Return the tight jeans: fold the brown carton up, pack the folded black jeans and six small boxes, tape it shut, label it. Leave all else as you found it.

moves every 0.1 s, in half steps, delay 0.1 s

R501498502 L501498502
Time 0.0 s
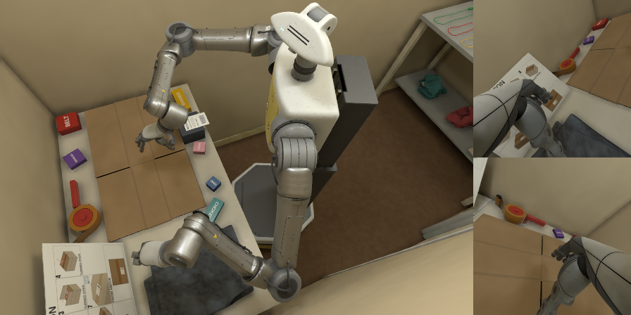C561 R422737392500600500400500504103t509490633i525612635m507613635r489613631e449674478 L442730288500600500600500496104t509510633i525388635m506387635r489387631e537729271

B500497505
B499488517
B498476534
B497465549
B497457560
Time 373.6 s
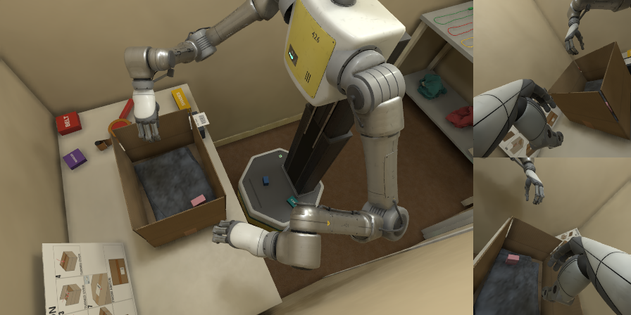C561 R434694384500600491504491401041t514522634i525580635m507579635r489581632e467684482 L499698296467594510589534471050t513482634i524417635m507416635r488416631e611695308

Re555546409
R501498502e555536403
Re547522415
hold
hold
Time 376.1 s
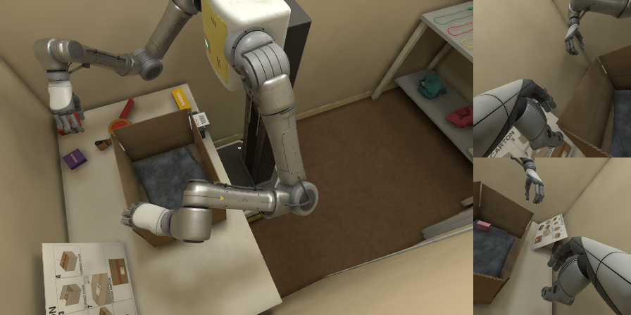C561 R367694392501600491509491401041t514522634i525580635m507579635r489581632e413696469 L436698308467594508591534476050t513482634i524417635m507416635r488416631e549695326

R501498502
hold
hold
hold
hold
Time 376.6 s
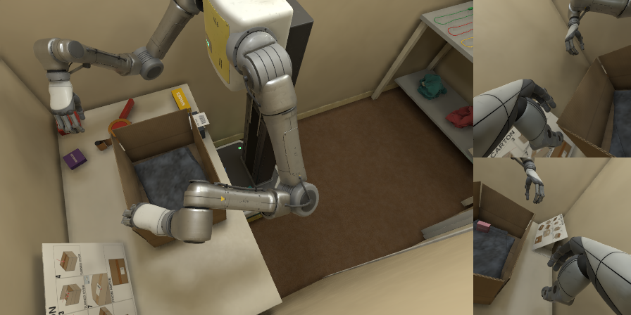C561 R367694392501600492509492401041t514522634i525580635m507579635r489581632e413696469 L437698308467594509591534476050t513482634i524417635m507416635r488416631e549695326

hold
hold
R480504532500516503500t500499500i500501500m500502500r500501500e490504539 L527494476499496498500
R458508560497532505500t499495500i500505500m500505500r500505500e483508581 L552490450499494496500
R451510573495538507500t499492500i500508500m500509500r500508500e489510588 L566486441499492493500
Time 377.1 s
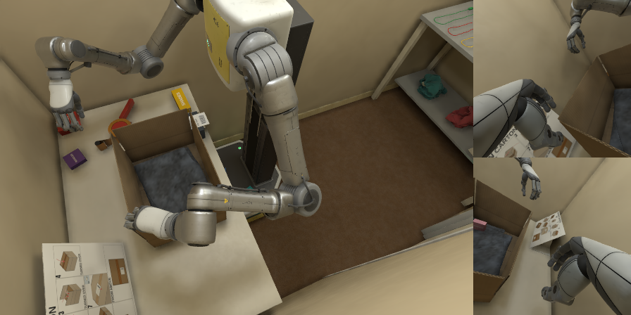C561 R364695395498600492501492400042t514521634i525580635m507580635r489581632e412696472 L441698304468594508592533478050t513482634i524417635m507416635r488416631e550694326

R453510572495538507500t498490500i500510500m500510500r500510500e503514564 L569486442499492493500
R451510570497538505500t498489500i500511500m500511500r500511500e515518544 L569488439498492494500
R452512568498538507500t498489500i500511500m500511500r500511500e519518533 L566490436498492494500
R452512568498538507500t498489499i500511500m500511500r500511500e521518529 L565490437499492493500
R450512569498538507500t498489499i500511500m500511500r500511500e520516525 L560490444499492493500
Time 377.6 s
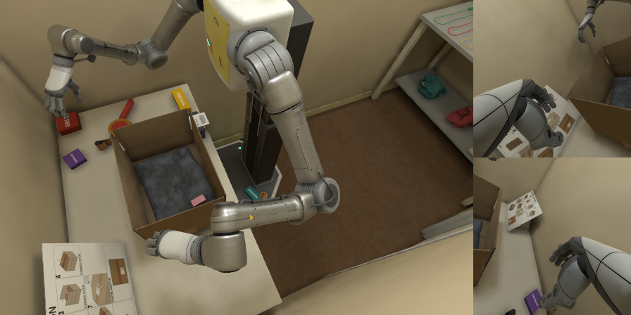C561 R351697414490599490468487406074t511506634i525597635m507597635r488597632e414701489 L459695287472596505595528484050t513482634i524417635m507416635r488416631e562687324

R450510572498538507500t498489500i500511500m500511500r500511500 L538492467
R451512570498538507500t498489499m500511500r500510500 L514494491
R450514569498538507500i500505500
R447518568498538507500i500503499 L500498503
R444530564498536507500
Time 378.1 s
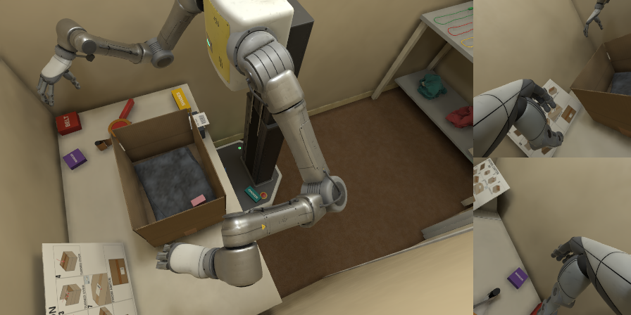C561 R337701432481598492438482424103t509491633i525611635m507612636r488612632e419704495 L465694280474597504596526487050t513482634i524417635m507416635r488416631e565683323

R443544559499536506500
R444556545501530502500
R447566533503524500500
R451572522502516499500
R455576514503512497500
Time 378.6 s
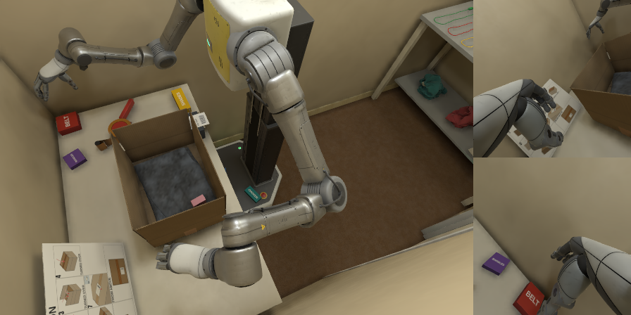C561 R321715444479598498420481443103t509490633i525607636m507613635r488613632e422706496 L465694280474597504596526487050t513482634i524417635m507416635r488416631e565683323

R458578508503510497500
R458580506503510497500
R458580506503510497500
R458580506503508497500
R458578506502508496500
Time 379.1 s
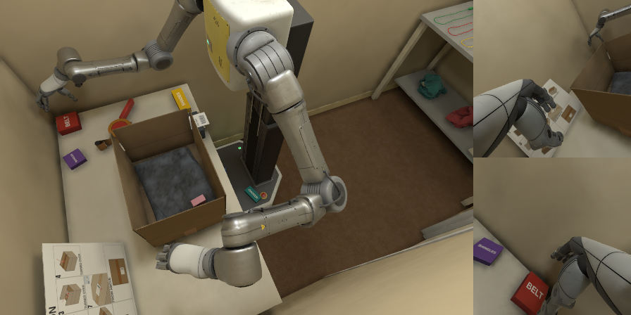C561 R309736446483598502414486451103t509490633i525607636m507613635r488613632e419704492 L465694280474597504596526487050t513482634i524417635m507416635r488416631e565683323

R458580506502508496500
R458580506503510497500
R461572506503508497500
R477544503502504499500
R493514501
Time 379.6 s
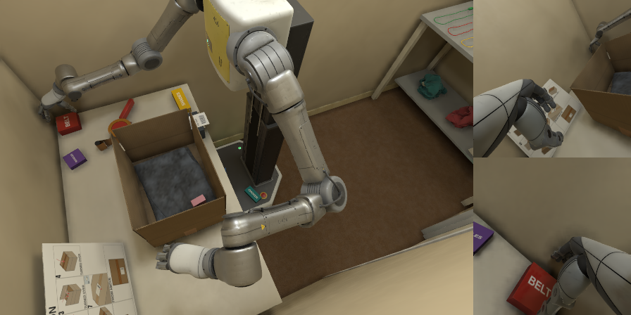C561 R299757448488599506410491457100t509490633i525607636m507606637r489612632e410697484 L465694280474597504596526487050t513482634i524417635m507416635r488416631e565683323

Rm499509498r500502499
Rm498510498
Rm498511498
Rm498513497
Rm498514497 L497498503
Rm498515497r500502499
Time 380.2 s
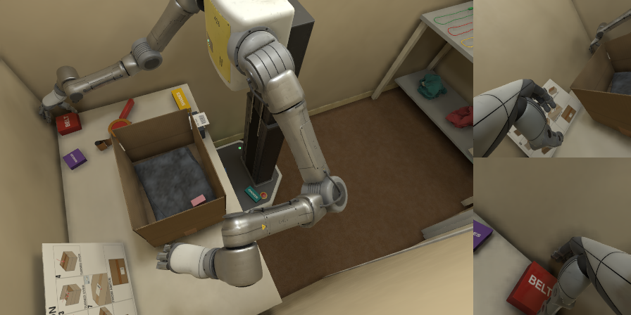C561 R299757448486599506410490457101t509490633i525607636m507606636r488612632e409697483 L465694280474597504596526487050t513482634i524417635m507416635r488416631e565683323

Rm498515497 L497498503
Rm497516496
Rm497517496
Rm497517496
R502502506498500494500m497518496r501501500
R516512523495500491500m497519495
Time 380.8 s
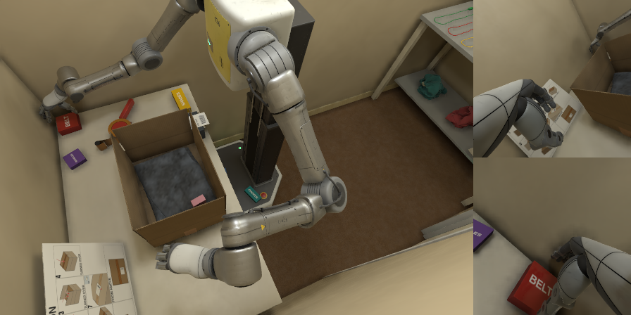C561 R299758448486599505410490457102t509490633i525607636m507609636r488614631e410697483 L465694280474597504596526487050t513482634i524417635m507416635r488416631e565683323

R525524534493500488500
R528534531494500489500r500499501
R524534519497500493500m502492502
R515530509m502487504
R508520504
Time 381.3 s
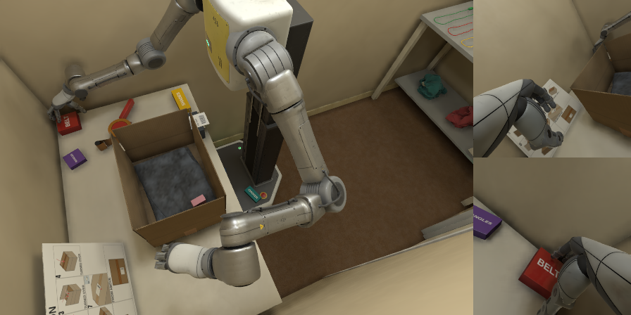C561 R305765454494600501410495457103t509490633i525607636m505622633r489614632e413700488 L465694280474597504596526487050t513482634i524417635m507416635r488416631e565683323

R509514505m501494502
R515508509
R520502512i500505498
R524502514i500505498m500498500
R525502515i500506498
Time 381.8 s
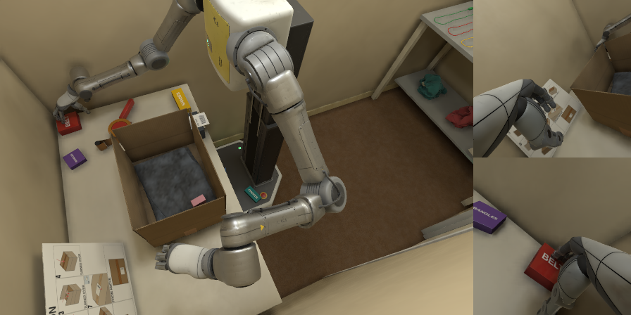C561 R308768456493600501410494457103t509490633i525609636m506614635r489613632e415702490 L465694280474597504596526487050t513482634i524417635m507416635r488416631e565683323

R523494512
R515480509i501506498m500498500
R502466499500500500500i500502499
R488462489503500503500
R477468478505500506500m500501500
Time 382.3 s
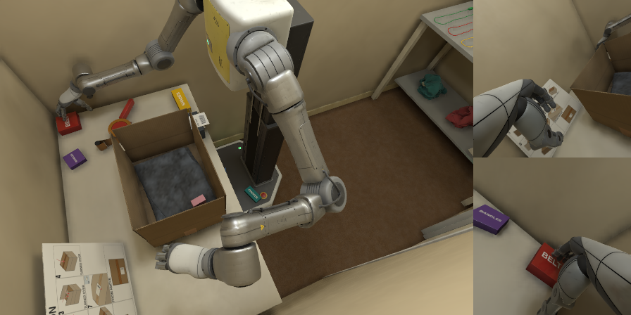C561 R311763457493600501410494457103t509490633i525612635m506612635r489613632e420705493 L465694280474597504596526487050t513482634i524417635m507416635r488416631e565683323

R465478467508500509500i500502499
R468488470506502508500
hold
R499498498500500503500
hold
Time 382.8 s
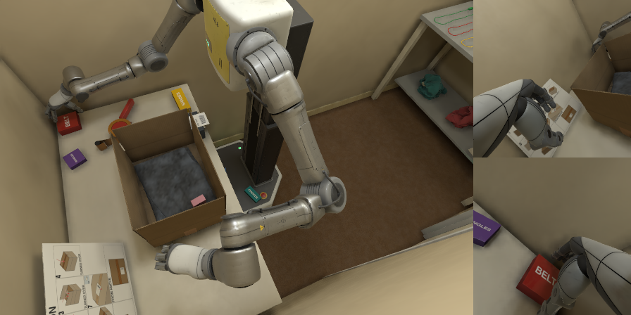C561 R304759450488599506410492458103t509490633i524608636m506613635r489613632e415701486 L464694280474597504596526487050t513482634i524417635m507416635r488416631e565683323

hold
R501518514495500494500
R500536523493498488500
R500536523492498491500
R500526516496500495500
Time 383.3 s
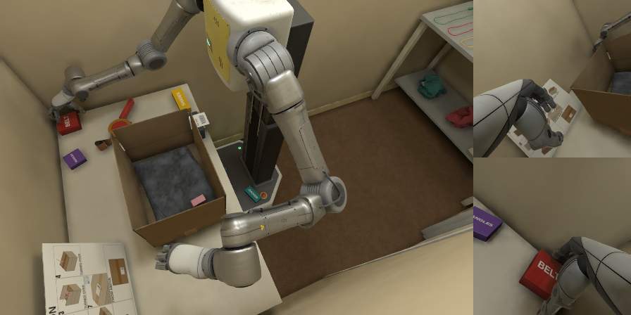C561 R305765453493600502410494457103t509490633i524608636m506613635r489613632e413700487 L465694280474597504596526487050t513482634i524417635m507416635r488416631e565683323

R502518509
R503514503
hold
Ri501506498
hold
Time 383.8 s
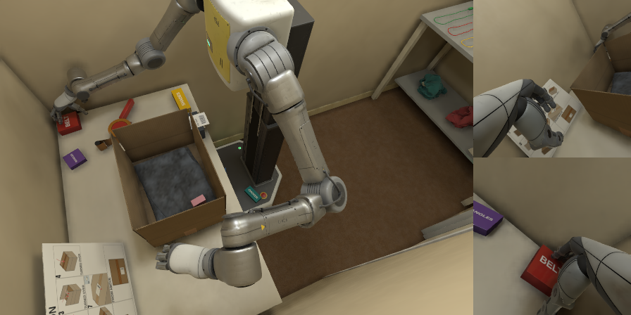C561 R305768454493600501410494457103t509490633i524608636m506613635r489613632e412699487 L465694280474597504596526487050t513482634i524417635m507416635r488416631e565683323

Ri501507498
R504506502
R512506506i501506498m501500501
R522504511i500501500m501499501
R526504513i500498500
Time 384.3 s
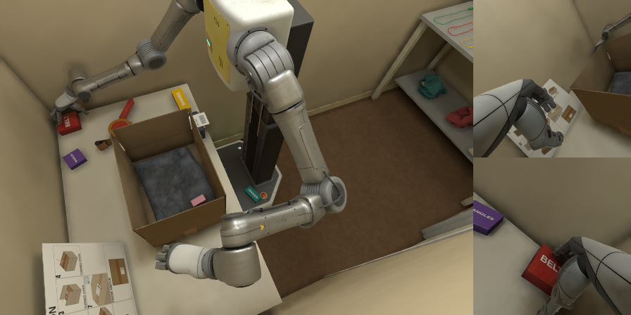C561 R306768455492600501410493457103t509490633i525615634m506616635r489613632e413700488 L465694280474597504596526487050t513482634i524417635m507416635r488416631e565683323

R527504514i500497501
R527502514m500494502
R524498514m500493502
R516484510m500493501
R505468506m500494501
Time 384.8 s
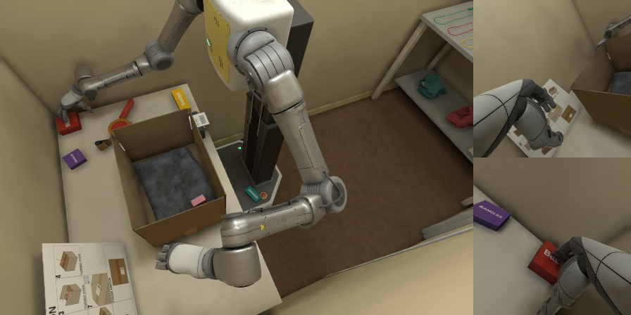C561 R312768457493600501410494457103t509490633i525612635m507613636r489613632e420705492 L465694280474597504596526487050t513482634i524417635m507416635r488416631e565683323

R492460494501500502500m500499500
R480466482503500503500m500502499
R470476470505500506500m500503499
R464484465508502509500
R477492478
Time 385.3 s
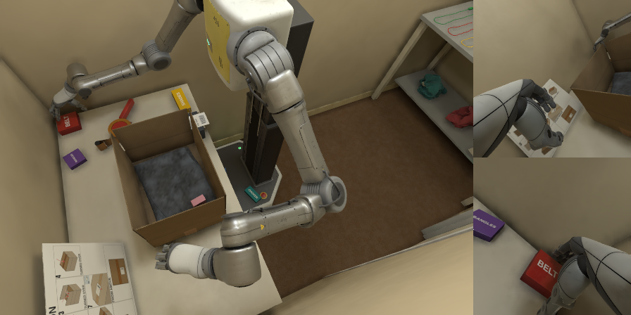C561 R307760453490599504410492457103t509490633i525612635m507612635r489613632e417703490 L465694280474597504596526487050t513482634i524417635m507416635r488416631e565683323

R494496492503500503500
R501498502
hold
Ri500510496m499511499r498511496
Ri501513494m499515497r497516494
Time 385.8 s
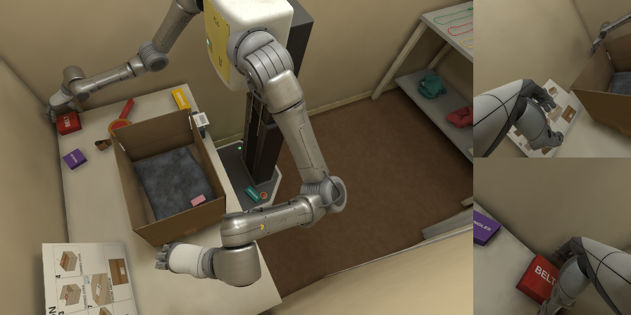C561 R305759451487599506410491457103t509490633i525613635m507612635r489614632e415701487 L465694280474597504596526487050t513482634i524417635m507416635r488416631e565683323

Ri501513494m499514497
Ri501508496m500510498
Rm500506499
hold
hold
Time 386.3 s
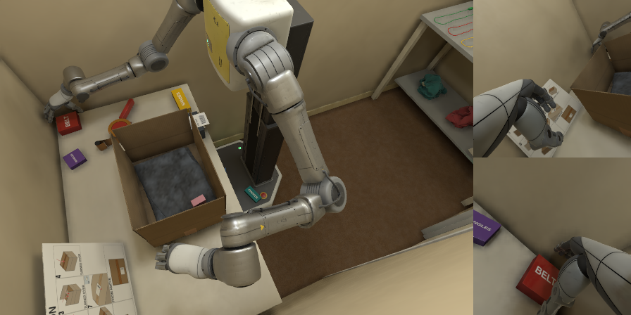C561 R305759450487599506410491457103t509489633i526628628m506632632r486629626e415701486 L465694280474597504596526487050t513482634i524417635m507416635r488416631e565683323

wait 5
R501500502
hold
hold
hold
R496518501
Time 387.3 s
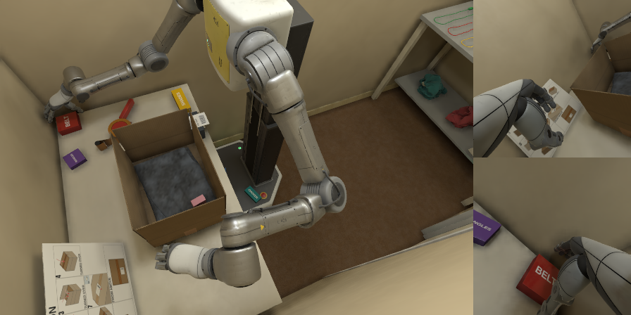C561 R304760450487599506410491457103t509490633i526628628m506632632r486629626e415701486 L465694280474597504596526487050t513482634i524417635m507416635r488416631e565683323

R490536500
R490540500
R492532499
R497528500
R498522501m500503498
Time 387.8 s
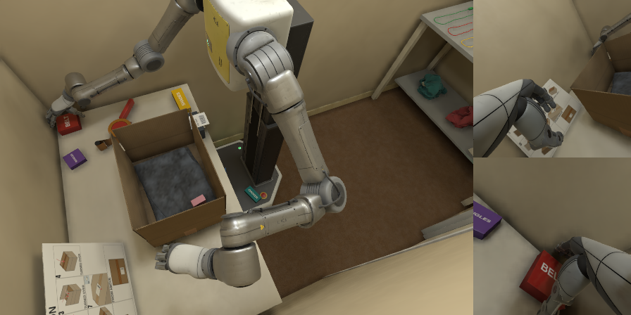C561 R302768450488599506410491457103t509490633i526628628m506629633r486629626e411698483 L465694280474597504596526487050t513482634i524417635m507416635r488416631e565683323

R500520503m500507497
R498518501m500509496
R498516501m501511495
R498514501m501512495
R498510501m501514494
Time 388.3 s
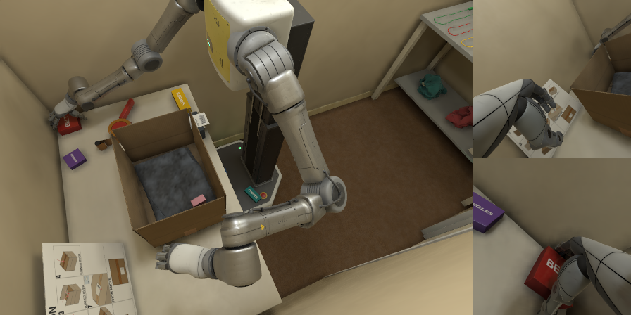C561 R302774450487599506410490457103t509490633i526628628m506630632r486629626e410696481 L465694280474597504596526487050t513482634i524417635m507416635r488416631e565683323

Rm500514494
Rm500514493
Rm499514492
R499500498i499499500m499515492
R508500504m498515492
R520500509
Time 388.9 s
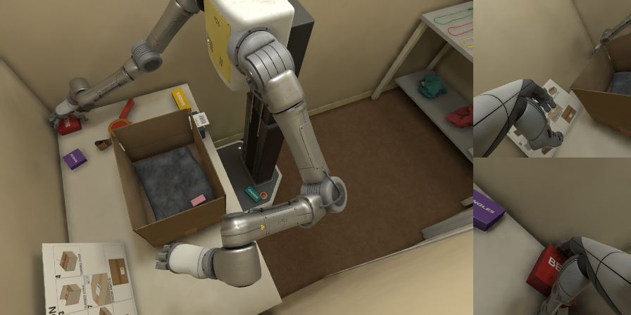C561 R303775450486599506410490458103t509490633i526628627m506632632r486629626e410696480 L465694280474597504596526487050t513482634i524417635m507416635r488416631e565683323

R527496511i500498501m499511494
R529496513i501493504m501502499
R524498511i501493504m502491505
R515498509i501493504m501488506
R494500499i500494503
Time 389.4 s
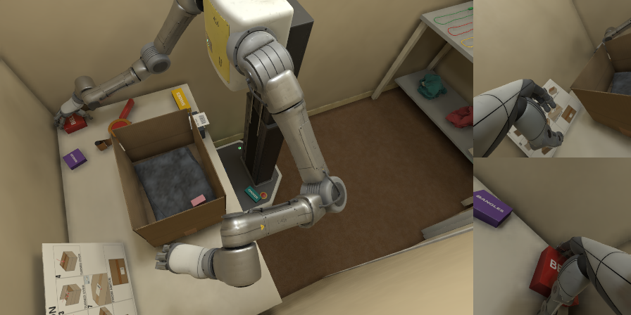C561 R309774452487599506410491457103t509490633i526625629m506639629r486629626e417703485 L465694280474597504596526487050t513482634i524417635m507416635r488416631e565683323

R478500492i500498501m500496502
R481500495i499504498m500498501
Ri500508496
hold
Ri500502499
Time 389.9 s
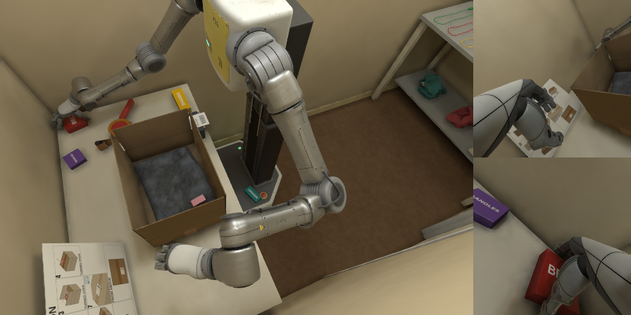C561 R305775451488599506410491457103t509490633i526627628m506632632r486629626e413700483 L464694280474597504596526487050t513482634i524417635m507416635r488416631e565683323

R501498502
hold
R500498500502496499500t501506501i499480508m500477503r502480506
R499500498504488499500t501508501i499478508m500476503r502479506
R499500498507484499500i499481506r502483504
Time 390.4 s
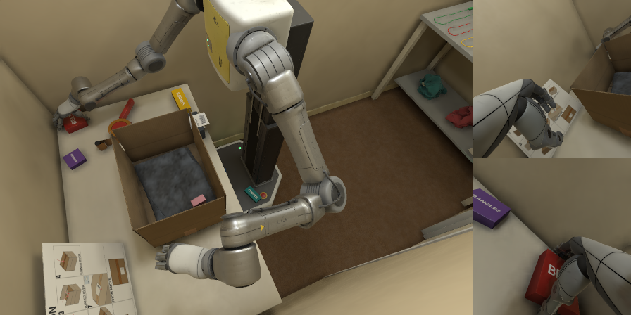C561 R305775451488599507411492455103t509492633i526618633m506619634r487619630e413699483 L465694280474597504596526487050t513482634i524417635m507416635r488416631e565683323

R499498498509484498500t500499500i499492501r501494500
R500498500506488498500i499500500m500495500r500496500
Ri500501500m500494500r500495500
Rm500494500r500495500
Rt500503501i500498501m501499501r501500500
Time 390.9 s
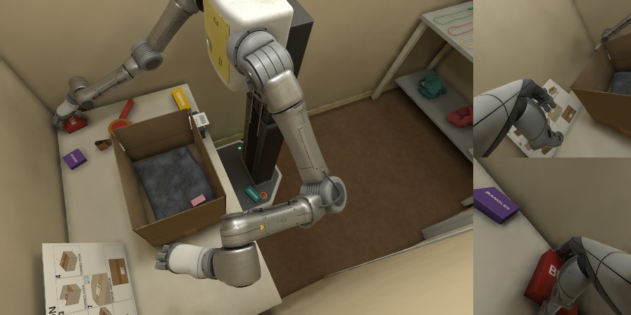C561 R305775451488599511416495446098t509492633i524608635m506605635r488605631e410697483 L465694280474597504596526487050t513482634i524417635m507416635r488416631e565683323

Rt501511502i500495501m501499500r500499500
Rt501519503i500491502m500497501r500498500
Rt501522503i500489502m500494500
Rt500518502m500493500r500496501
Rt500517502r500495501
Rt500517502
Rt500517502r500496500
Rt500517502
Rt500517502
Rt499516502
Rt499516502r500495501
R501484502t499516502
R501456502t499517502
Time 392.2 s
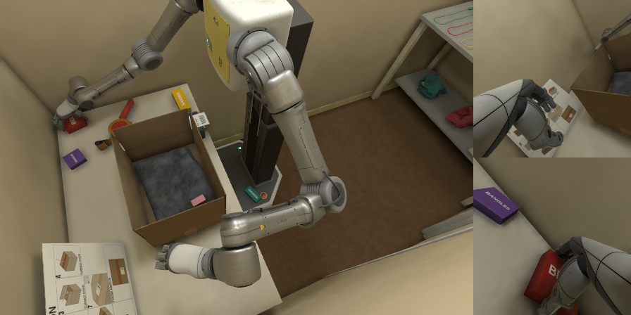C561 R305775451488599511416495446092t510496634i525606636m507604635r489605631e410697483 L465694280474597504596526487050t513482634i524417635m507416635r488416631e565683323

R504434502t499517502r500496500
R507424499t499517502
R515418490497496497500t499517502
R527408476496494495500t499517502m499494500
R536404465497492493500t499517502
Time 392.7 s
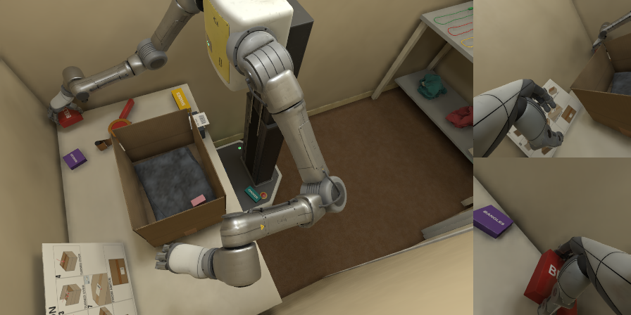C561 R306759449488599510416495445092t510496634i525606636m507604635r489605631e414701489 L465694280474597504596526487050t513482634i524417635m507416635r488416631e565683323

R541402462495492491500t499517502
R542402460494492492500t499517502m500494500r500495501
R542404463494492492500t499517502e497498484
R541402462495492491500t499517502
R541402462495492491500t499517502r500496501
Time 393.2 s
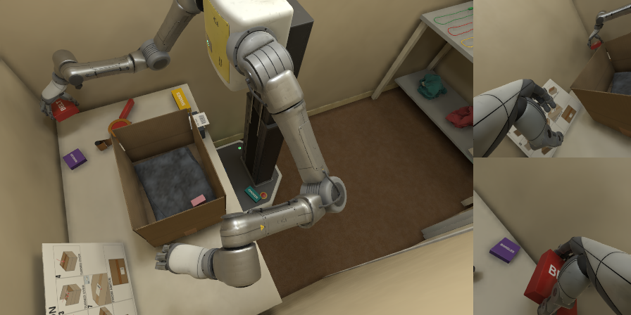C561 R317734439493600505420497440092t510496634i525606636m506604635r489605631e416703490 L465694280474597504596526487050t513482634i524417635m507416635r488416631e565683323

R542402460495490491500t499517502
R546404458495490491500t499517502r500497500
R552410453495488494500t499517502e479482486
R561422445496486495500t499517502e479482496
R570442440496484495500t499517502r500496501e490490488
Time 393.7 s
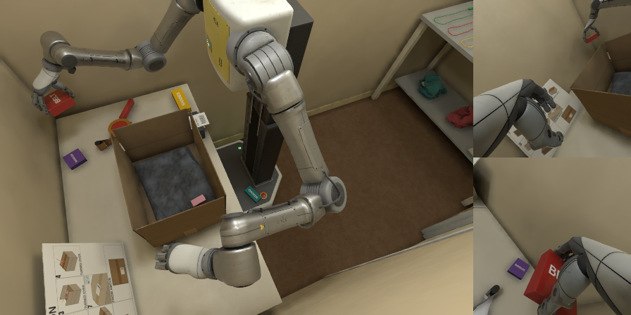C561 R329709427499600500426499433092t510496634i525606636m506604635r489605631e413700485 L465694280474597504596526487050t513482634i524417635m507416635r488416631e565683323

R579460436497480497500t499517502e496496488
R585476431500478500500t499517502e499500493
R586488428500478503500t499517502r500497500e505502491
R586494428498478501500t498517502e500498497
R587496429498478501500t498517502e500498490
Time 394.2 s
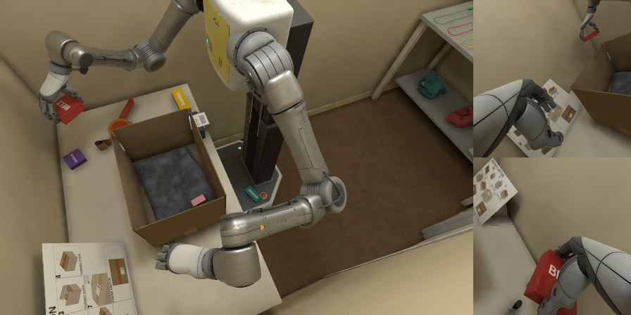C561 R350700409498600499439498421092t510496634i525606636m506604635r489605632e413699483 L465694280474597504596526487050t513482634i524417635m507416635r488416631e565683323

R588496431500478503500t498517502e496496488
R587494429500476503500t498517502r500496501e492492484
R587494429500476503500t498517502e485484484
R587496429498478501500t498517501e484482480
R587496429498478501500t498517501r500497500e480478475
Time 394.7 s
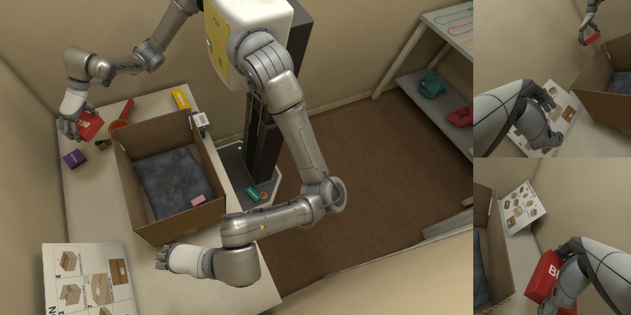C561 R372700390495600499456497410092t510496634i525606636m506604635r489605632e411698481 L465694280474597504596526487050t513482634i524417635m507416635r488416631e565683323

R587496429500478503500t498516502e480476470
R587494429500478503500t498516502e478472464
R588494428500478503500t498516502r500496500e476466461
R587494429498476501500t498517502e466454458
R587494429498476501500t498517502e458440457
